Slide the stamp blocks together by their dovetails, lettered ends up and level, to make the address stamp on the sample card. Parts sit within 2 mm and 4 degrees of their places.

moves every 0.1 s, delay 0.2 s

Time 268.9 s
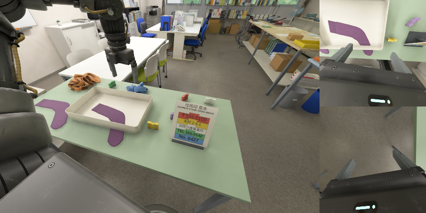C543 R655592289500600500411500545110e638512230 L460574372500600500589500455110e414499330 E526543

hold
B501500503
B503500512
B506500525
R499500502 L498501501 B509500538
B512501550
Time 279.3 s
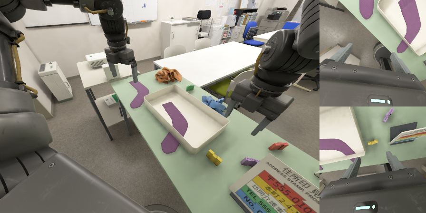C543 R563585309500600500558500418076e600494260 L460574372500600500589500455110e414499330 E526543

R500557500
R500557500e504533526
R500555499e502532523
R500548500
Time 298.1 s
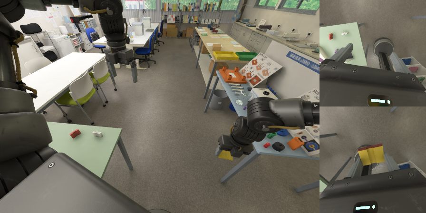C543 R577642312501600503597500477061e613534280 L460574372500600500589500455110e413499329 E526543

R501499497 B504501505
L501499498 B505501505
B511501508
B518501511
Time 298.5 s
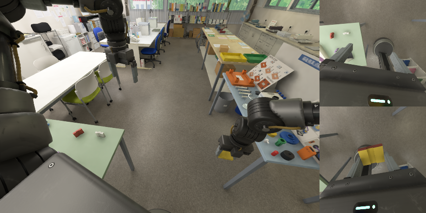C543 R577642312501600503597500477061e614534279 L460574372500600500589500455110e414499330 E526543

B525501512
B533501514
B540501515
B546501519
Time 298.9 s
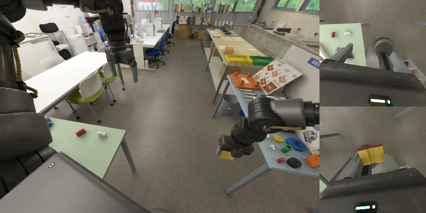C543 R577642312501600503597500477061e614534282 L460574372500600500589500455110e415499331 E526543

B551501522
B556501525
R499500502 L498501501 B560501528
B564502531
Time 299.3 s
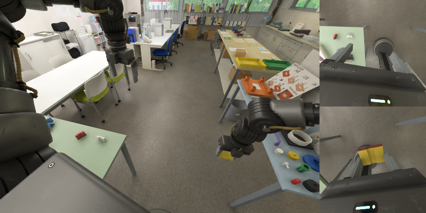C543 R577642312501600503597500477061e614534283 L460574372500600500589500455110e414499333 E526543

B567502534
B570502535
B571502535
B573502537
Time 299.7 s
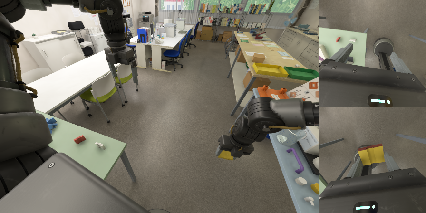C543 R577642312501600503597500477061e614534284 L460574372500600500589500455110e414499332 E526543

B574502538
B572502538
R499500500 B571502538
B569502537
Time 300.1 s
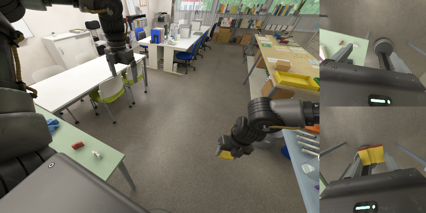C543 R577642312501600503597500477061e614534284 L460574372500600500589500455110e414499332 E526543

B565501535
B562501534
B557501533
B553501531
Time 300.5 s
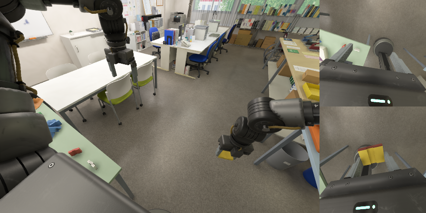C543 R577642312501600503597500477061e614534282 L460574372500600500589500455110e414499331 E526543

B548501527
B543501524
B536500521
L500499498 B529500516
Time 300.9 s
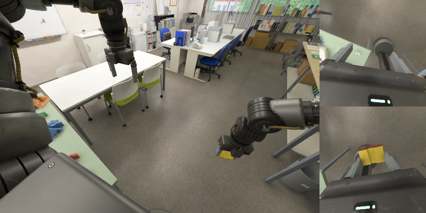C543 R577642312501600503597500477061e614534281 L460574372500600500589500455110e414499331 E526543

L501498498 B522500513
R500499497 B515500510
B508500506
R500499498
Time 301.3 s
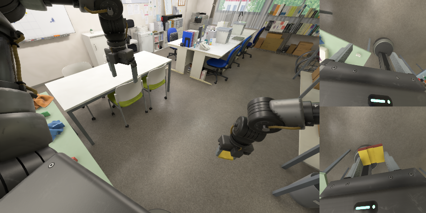C543 R577642312501600503597500477061e613534279 L460574372500600500589500455110e414499330 E526543

hold
hold
L500500499
hold
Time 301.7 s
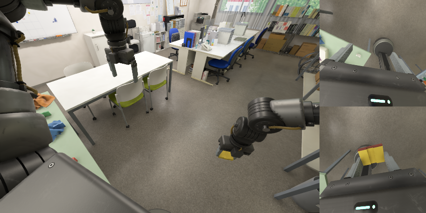C543 R577642312501600503597500477061e614534279 L460574372500600500589500455110e415499330 E526543

hold
hold
hold
hold
